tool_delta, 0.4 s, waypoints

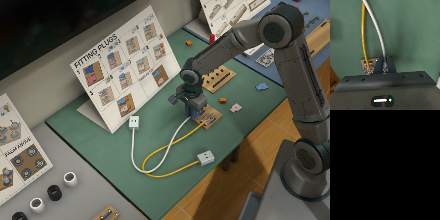R 68 1144 954, 0 100 0, -70 0 71, 13. Base. Camera 1932, -2 76 65, 100 2 0

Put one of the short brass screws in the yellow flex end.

R488502470500498522500 B500500500
